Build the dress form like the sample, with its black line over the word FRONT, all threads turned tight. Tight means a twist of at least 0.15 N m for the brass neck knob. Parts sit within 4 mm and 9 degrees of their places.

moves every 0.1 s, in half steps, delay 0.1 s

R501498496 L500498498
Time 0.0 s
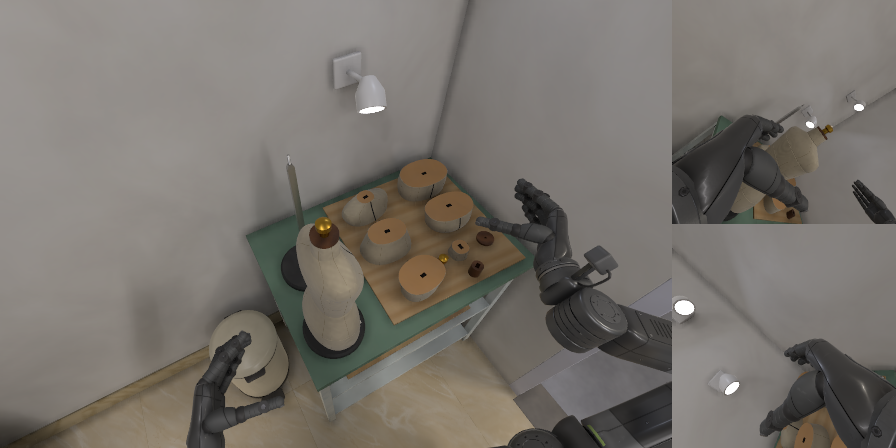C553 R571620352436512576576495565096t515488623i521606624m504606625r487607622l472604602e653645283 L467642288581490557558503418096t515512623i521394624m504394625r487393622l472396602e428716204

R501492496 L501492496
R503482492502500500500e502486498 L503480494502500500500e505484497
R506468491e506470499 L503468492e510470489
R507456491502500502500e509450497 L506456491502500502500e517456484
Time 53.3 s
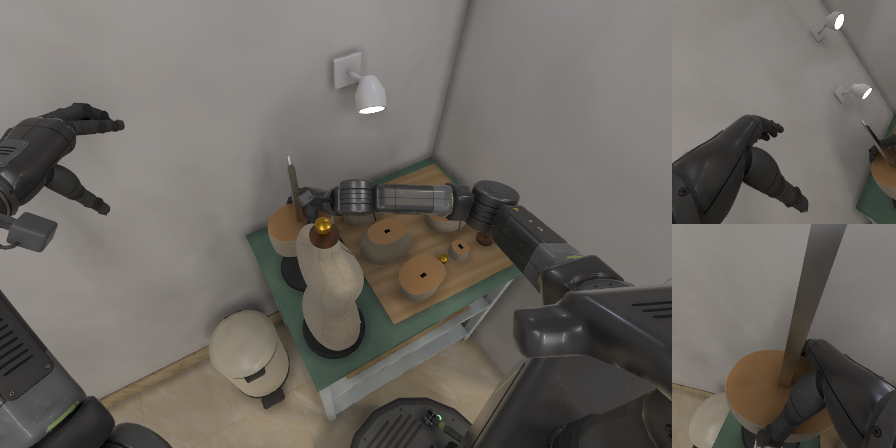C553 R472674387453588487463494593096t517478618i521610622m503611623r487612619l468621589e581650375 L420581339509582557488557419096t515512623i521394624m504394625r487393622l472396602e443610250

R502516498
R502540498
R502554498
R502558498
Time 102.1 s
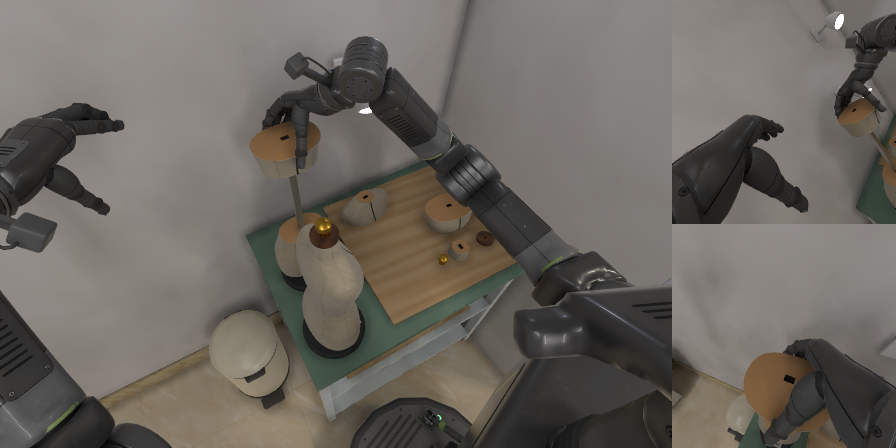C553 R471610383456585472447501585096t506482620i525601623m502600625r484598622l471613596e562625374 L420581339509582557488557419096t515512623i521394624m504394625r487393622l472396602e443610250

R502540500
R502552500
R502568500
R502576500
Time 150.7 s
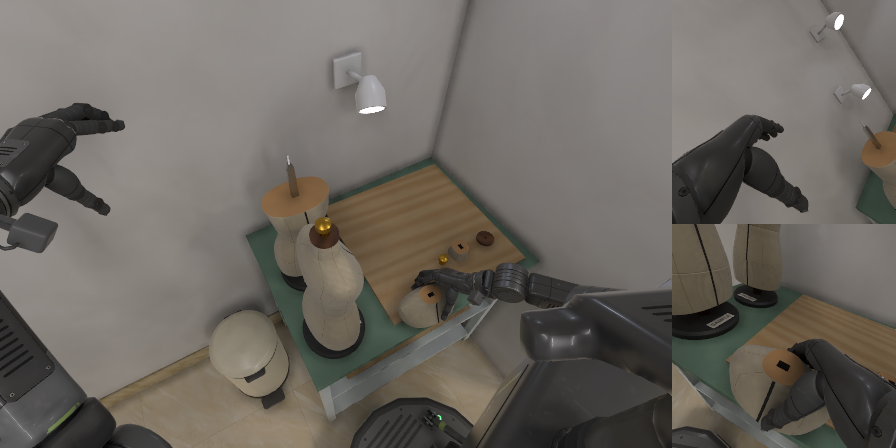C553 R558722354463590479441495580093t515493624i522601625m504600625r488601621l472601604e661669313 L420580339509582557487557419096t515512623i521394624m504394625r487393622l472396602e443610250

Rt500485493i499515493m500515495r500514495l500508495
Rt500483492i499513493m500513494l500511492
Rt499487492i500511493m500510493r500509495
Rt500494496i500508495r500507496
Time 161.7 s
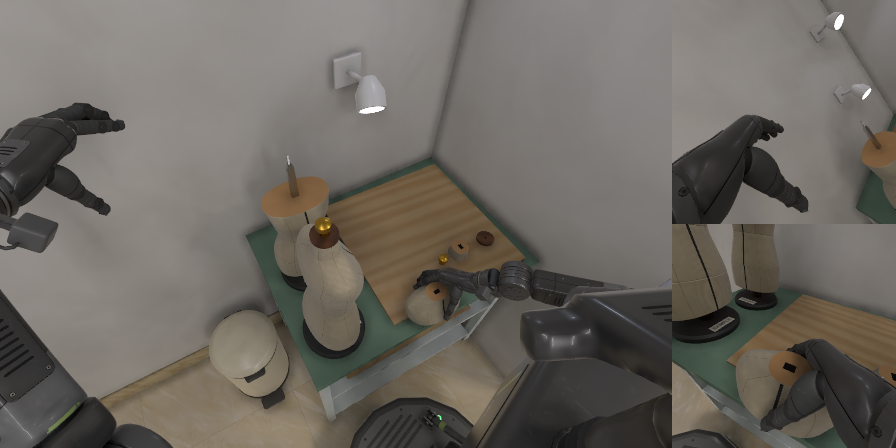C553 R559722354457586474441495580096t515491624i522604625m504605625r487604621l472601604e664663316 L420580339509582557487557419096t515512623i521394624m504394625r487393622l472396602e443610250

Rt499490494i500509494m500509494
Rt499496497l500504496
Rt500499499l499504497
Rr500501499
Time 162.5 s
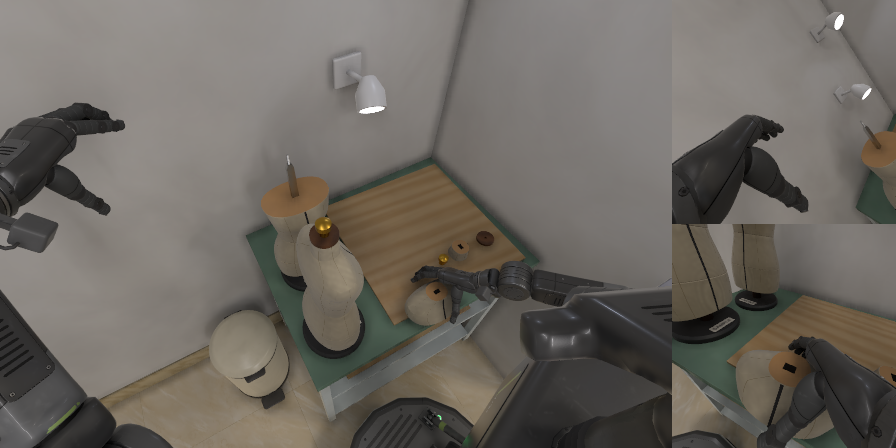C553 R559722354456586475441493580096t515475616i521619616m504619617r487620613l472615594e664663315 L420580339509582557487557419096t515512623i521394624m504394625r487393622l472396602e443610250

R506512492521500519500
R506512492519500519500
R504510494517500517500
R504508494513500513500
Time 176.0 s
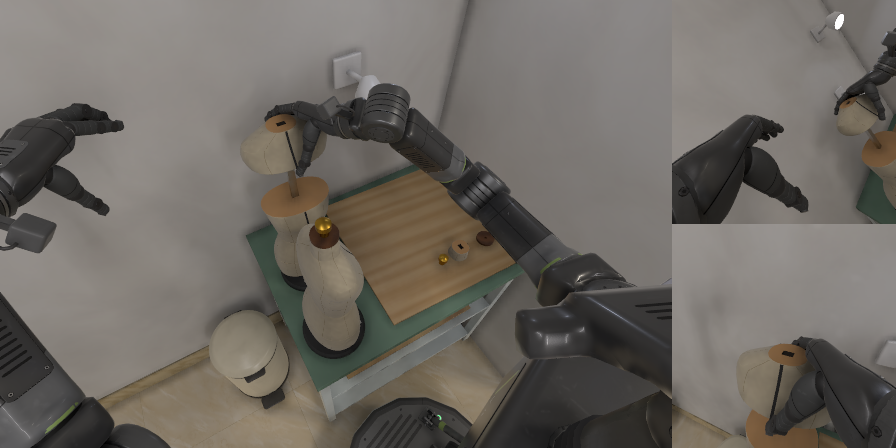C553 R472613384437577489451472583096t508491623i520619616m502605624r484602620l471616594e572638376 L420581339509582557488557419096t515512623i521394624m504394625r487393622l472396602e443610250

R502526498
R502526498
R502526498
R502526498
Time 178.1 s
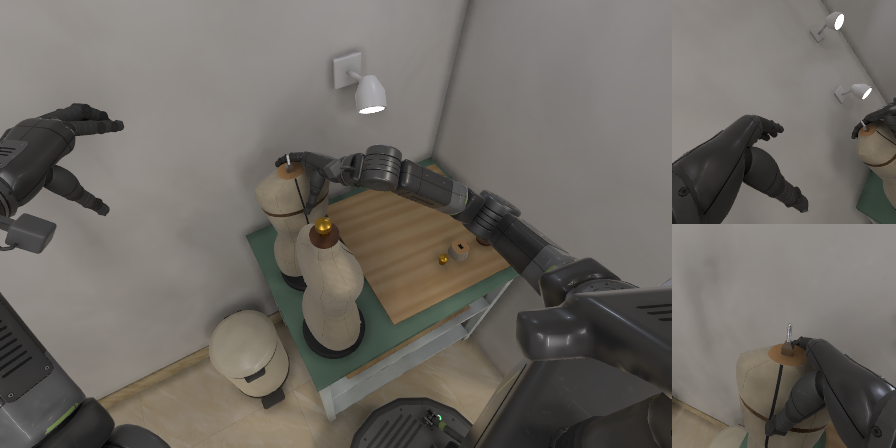C553 R473642384437577488451473583096t509490623i520619616m502604624r484602620l471616594e582655373 L420581339509582557488557419096t515512623i521394624m504394625r487393622l472396602e443610250

Rt500506501m500497500r500497501l501500500
R500496500t500499500i500501500m500501500r500501500l500501500
Rt499499499i500502499m500502500r500502500l500501499
R504492500t499499499i500503498m500503500r500502500l500501499
R513484509t499499499i500503497m500503500r499503500l500503497
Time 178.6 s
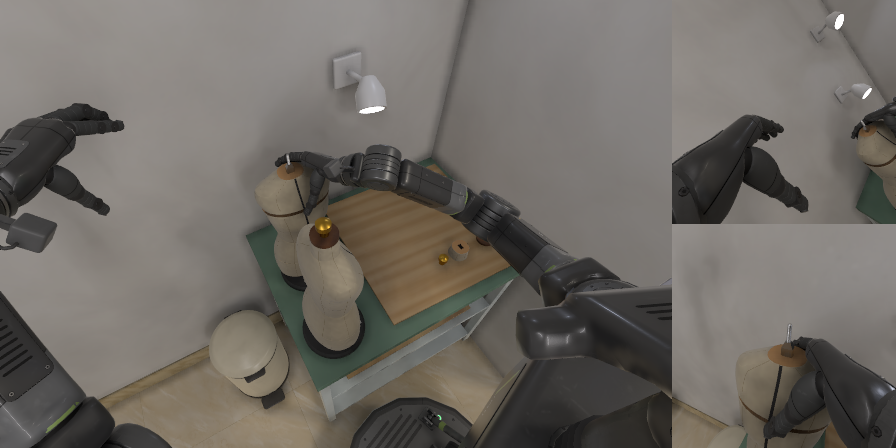C553 R473643384437577488451473583096t509487622i520620616m502605624r484603620l471616594e582655373 L420581339509582557488557419096t515512623i521394624m504394625r487393622l472396602e443610250

R527472520t500496498i500505495m500506498r500507500
R536456528t504489495i500507494m501512493r501511497l499508492
R540438533t504489495i501504497m502512493r502510496
R538428532i501500500r502511493l500504496
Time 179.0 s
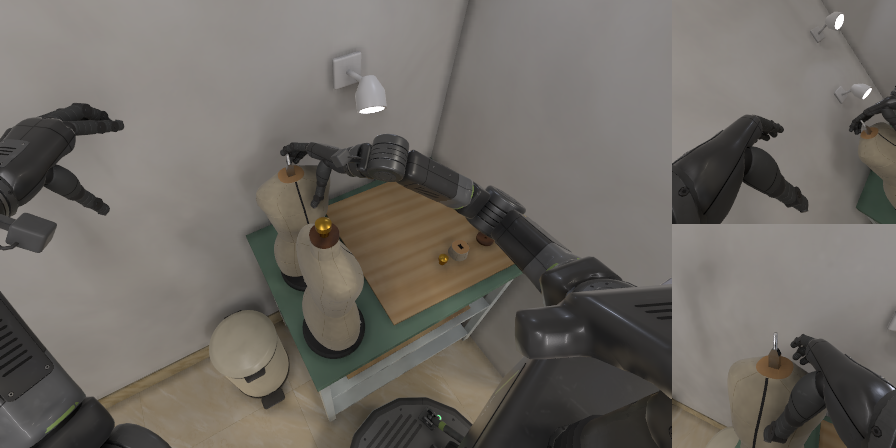C553 R477638388437577488451472582096t510483619i520625611m502612621r485610619l471618592e585653374 L420581339509582557488557419096t515512623i521394624m504394625r487393622l472396602e443610250

R532428526t502496497i501497502l501499501
R525442518t502498499i500496504r501505497l501497503
R517456513t502499499i500495504l501497504
R510476507i500495504l501497503
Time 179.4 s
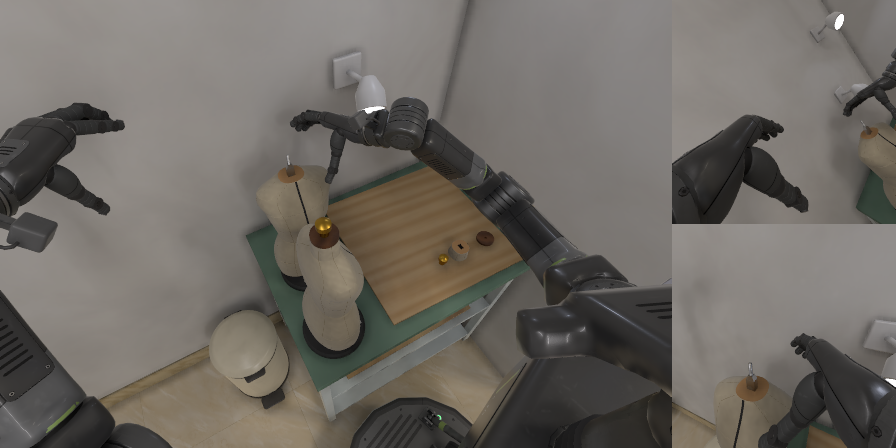C553 R484624394437577488451472582096t514474615i521625612m504620616r487621613l471620589e587645377 L420581339509582557488557419096t515512623i521394624m504394625r487393622l472396602e443610250

hold
hold
hold
hold
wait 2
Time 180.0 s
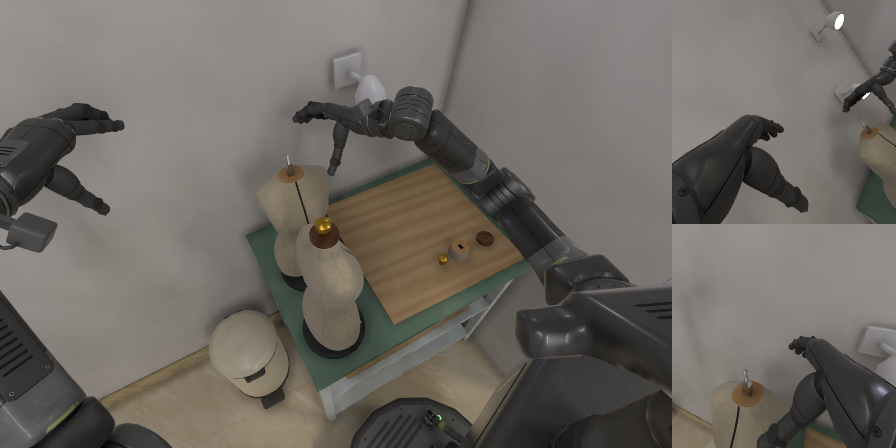C553 R485621395437577488451472582096t515474615i521620615m504620616r487621613l472616593e587644378 L420581339509582557488557419096t515512623i521394624m504394625r487393622l472396602e443610250

R502498496
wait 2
R500498498
hold
Rt500501501i500498502m500499501r500498501
Rt501505504i501494505m501496503r500476506l500493505
Rt501509506i502486508m502491506r501437494l503460513
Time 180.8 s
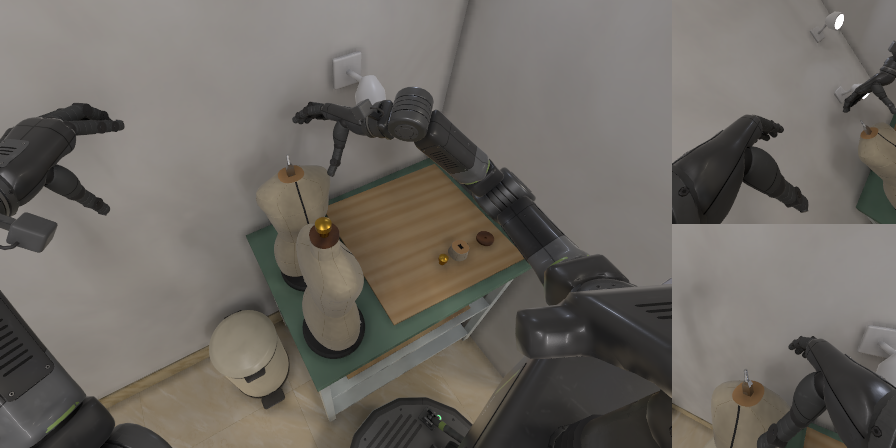C553 R485621395437577488451472582096t515475615i521619616m504620617r487620613l472616594e587644378 L420581339509582557488557419096t515512623i521394624m504394625r487393622l472396602e443610250

Rt498512507i502489507m502488508r502425467l506431495
Rt500510505i502492504m502490506r503446450l506433463
Rr501479463l502463456
Rt501502501l502491469
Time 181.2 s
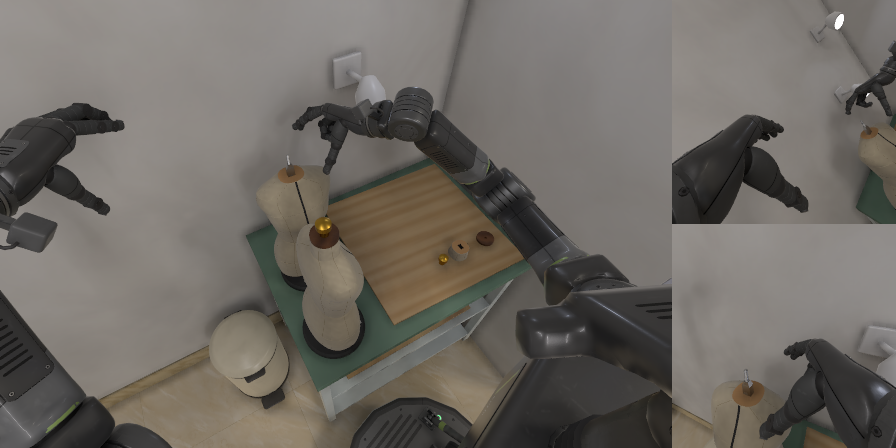C553 R485621395437577488451472582096t515486622i524607624m506608625r489541578l477540580e587644378 L420581339509582557488557419096t515512623i521394624m504394625r487393622l472396602e443610250

Rr500500497l501500492
Rr501500498l501500497
Rr501500498l501500498
R506500496500498500500t500503501i500493501m500497500r500500496
R525508490500490498500t500508501i500488501m500491500
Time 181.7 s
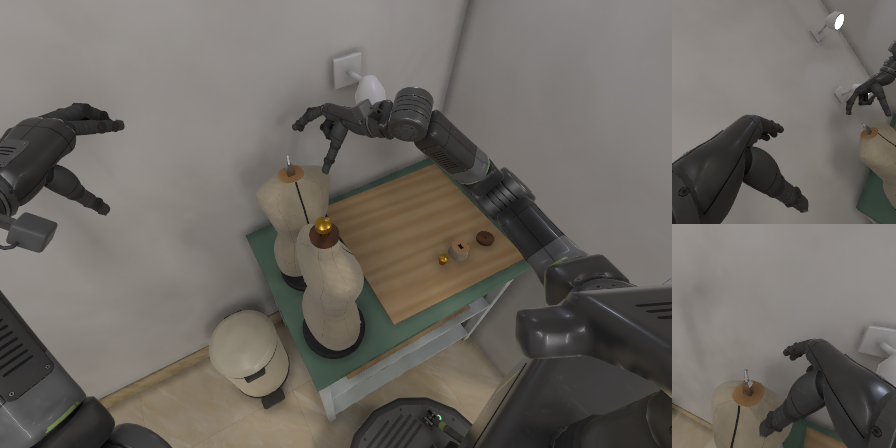C553 R485621395437577488451472582096t515487623i524606624m506607625r490540570l479539561e587644378 L420581339509582557488557419096t515512623i521394624m504394625r487393622l472396602e443610250

R547520483502478496500t500512501i500485501m500488500e556506502
R574532475503464492500t500511500i500494500m500488500r500500499
R592542470503454490500t500505500i500495500m500495500
R602548468505450488500t499505500m500495500
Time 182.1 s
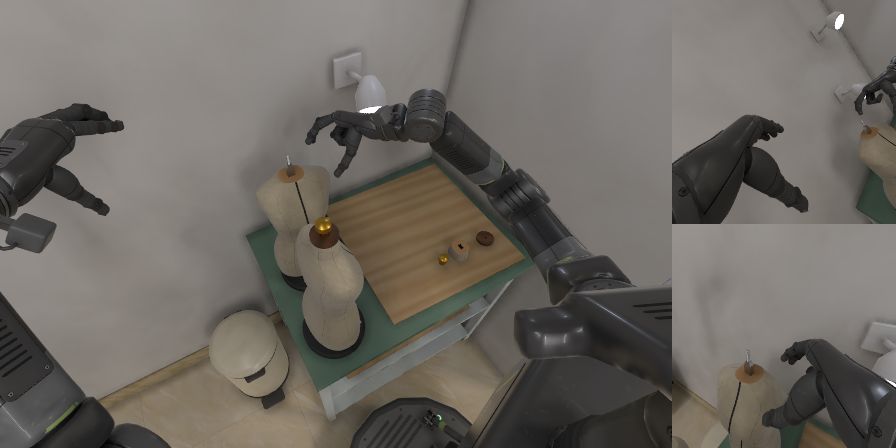C553 R493626391442579480438473574079t516499624i524592625m506595625r490540567l479539560e598645378 L420581339509582557488557419096t515512623i521394624m504394625r487393622l472396602e443610250

R602552468505446488500t500505501i500497500m500498500r500500499
R602556470505444488500t500512501i499495501m500495500r500500497l500501498
R600560476507444490500t500502500i500499500m500499500r500500499l500501500
R597564480509442491500t500506500i500497500m500496500r500500499l500500499
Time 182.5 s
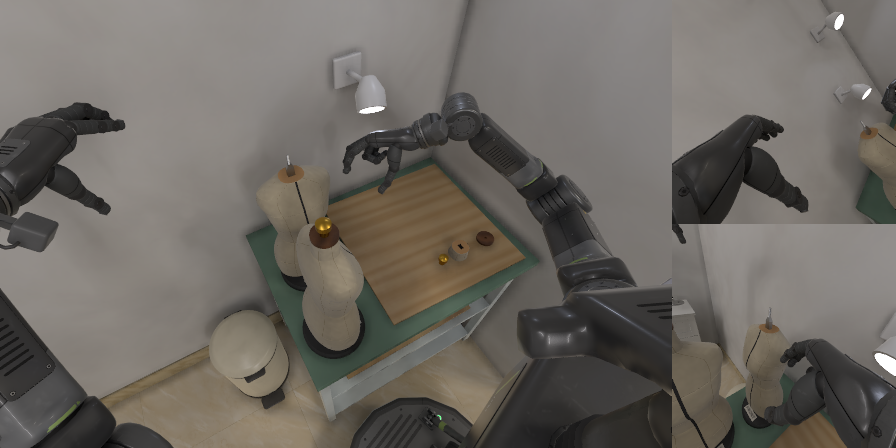C553 R515637385459584464414477545069t515505625i524588625m506591625r490540566l479539560e618647374 L420580339509582557487557419096t515512623i521394624m504394625r487393622l472396602e443610250

R595568484509442491500t500496499i500502499m499500500r500500501l500500501
R593572488508442493500i500502500m499500500
R593576494510440493500m500501500
R590578500512440493500t500498500
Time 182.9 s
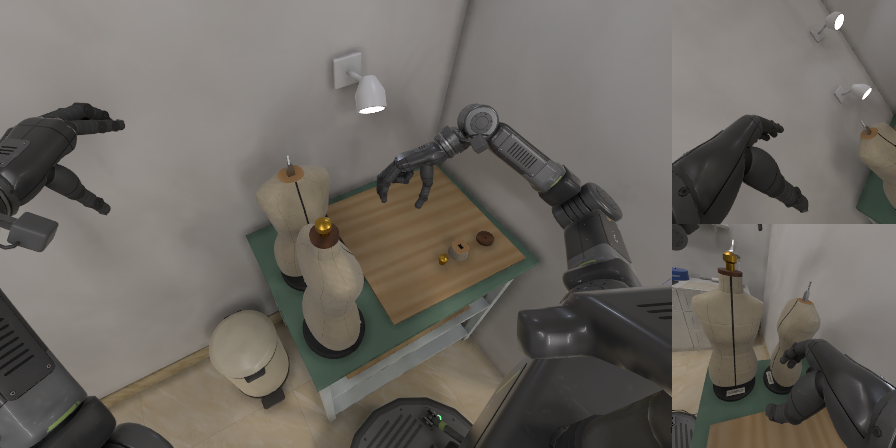C553 R536652382480588458402481506067t515506624i524588625m506589625r490540566l479539559e630648369 L420581339509582557488557419096t515512623i521394624m504394625r487393622l472396602e443610250

R588582502512440495500
R584586505514440495500
R581588511514440497500
R579592517514438497500e490512499
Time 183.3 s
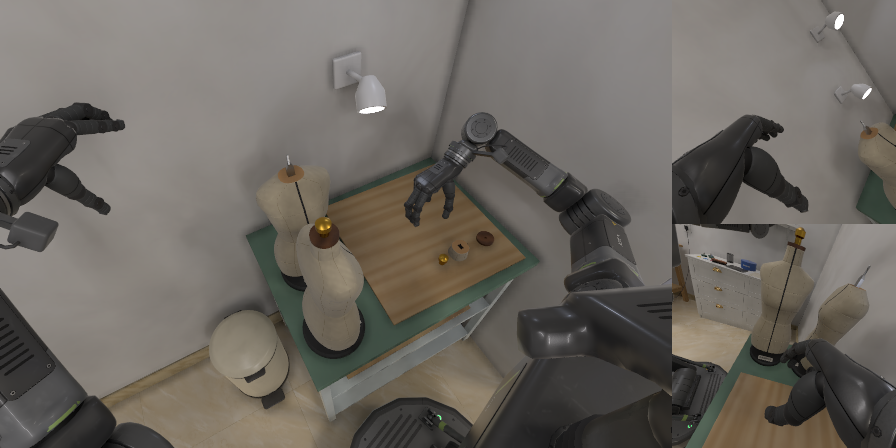C553 R554669383500593462408485464070t515504624i524589625m506589625r490540566l479539560e633650366 L420581339509582557487557419096t515512623i521394624m504394625r487393622l472396602e443610250

R575592519514438499500e494498504
R573592523516440499500e495486508
R570592527516442501500e497484508
R568590526516444501500e494494506
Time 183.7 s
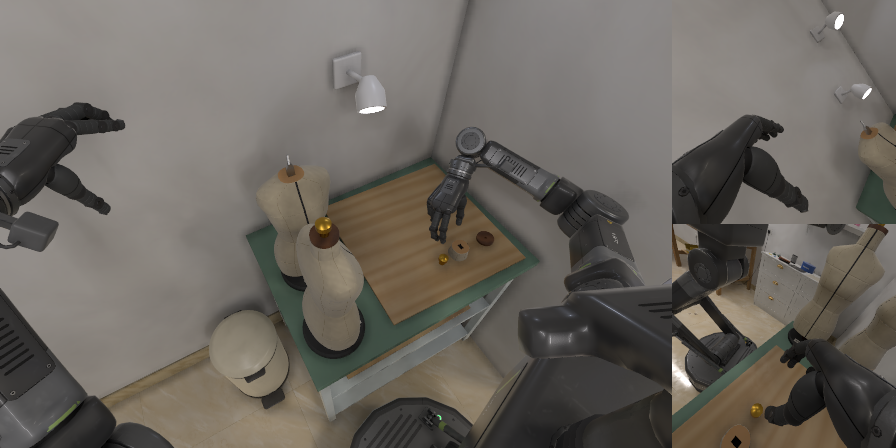C553 R571688388514596475432491427070t515504624i524589625m506589625r490540566l479539560e632650367 L420581339509582557488557419096t515512623i521394624m504394625r487393622l472396602e443610250

R565582524514448501500
R551564517510460501500
R535546510508472501500
R518522505506484500500
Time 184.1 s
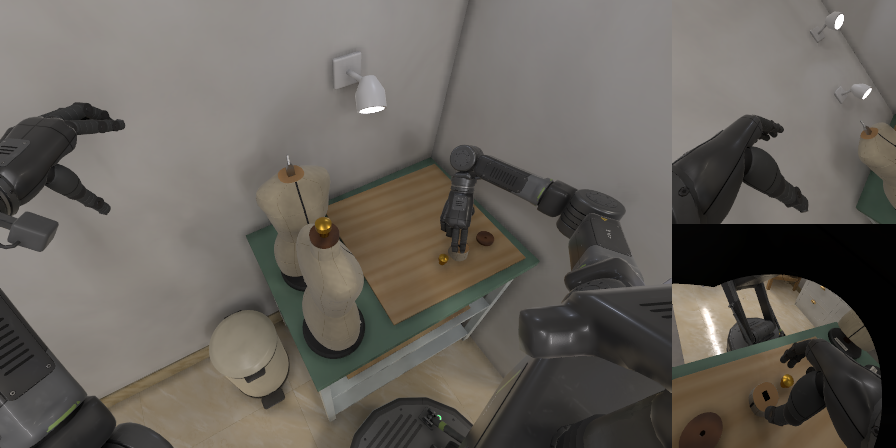C553 R584706394519598490462498408070t515504624i524589625m506589625r490540566l479539560e631650367 L420581339509582557488557419096t515512623i521394624m504394625r487393622l472396602e443610250

hold
hold
hold
hold
hold
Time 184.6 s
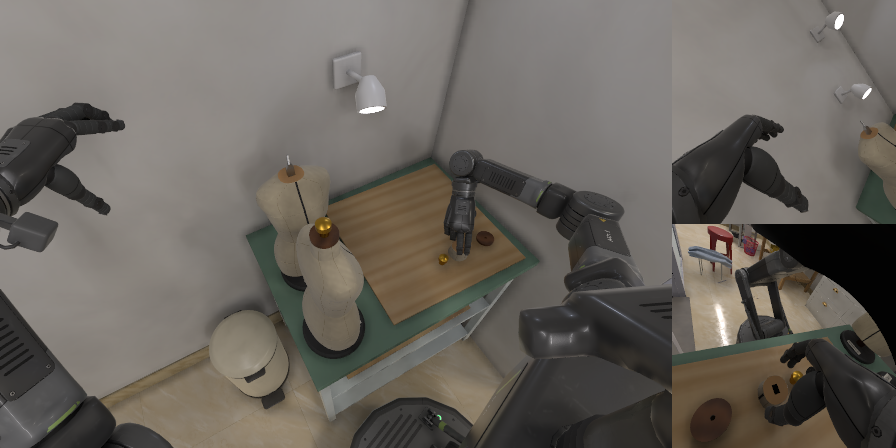C553 R586709395520598494469500405070t515504624i524589625m506589625r490540566l479539560e631651367 L420581339509582557488557419096t515512623i521394624m504394625r487393622l472396602e443610250

R498498498
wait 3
R498514498
R498534498
R496544496
R498542498
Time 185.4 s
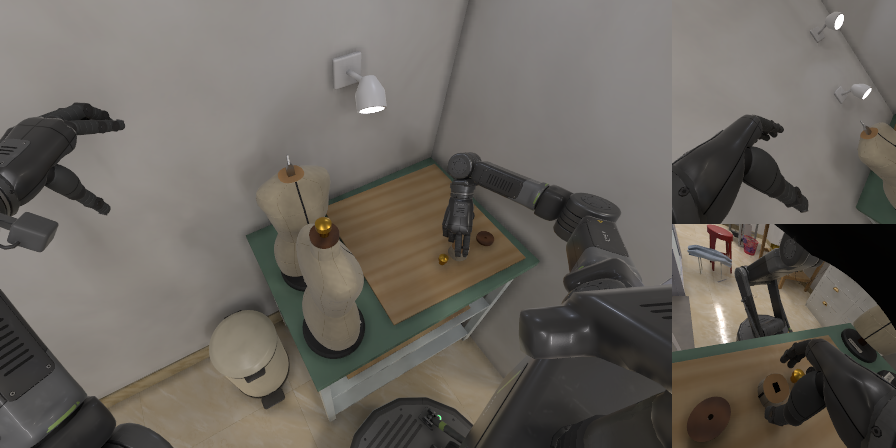C553 R586713395520598493468500405070t515504624i524589625m506589625r490540566l479539560e630652367 L420581339509582557488557419096t515512623i521394624m504394625r487393622l472396602e443610250

R498532498
R500522498
R500510496
hold
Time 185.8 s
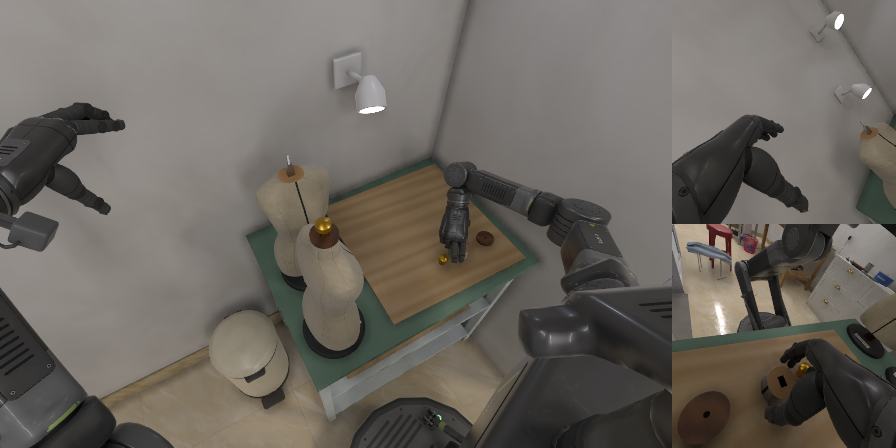C553 R585720395520598493468500405070t515504624i524589625m506589625r490540566l479539560e627656366 L420581339509582557487557419096t515512623i521394624m504394625r487393622l472396602e443610250

hold
hold
Rt500506500i500495500m500494500
Rt500512500i500489500m500489500
Rt500512500i500489500m500488500
